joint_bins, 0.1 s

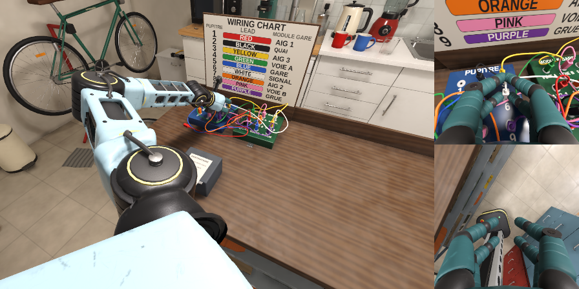R joints 116 72 -101 119 -76 99 -29, 396 -285 195, 0 0 -100, -23 -97 0, 25, tips 19 -20 131, 19 20 131, -19 20 131, -19 -20 131. L joints 79 109 -103 87 -105 14 -67, 409 727 77, 70 39 -59, 49 -87 0, 0, tips 19 2 131, 19 -7 132, -19 -12 130, -19 9 130. Torso joints 680. Base. Head 66 44. Camera 85 75 535, 29 66 -69, 92 -40 0

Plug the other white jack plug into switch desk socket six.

128 128 128 128 128 128 128 56 128 128 128 128 128 128 128 128 128 128 128 128 128 128 127 128 127 127 129 0 128 128 128 128 128 128 128 128 128 128 128 128 128 128 128 128 128 128
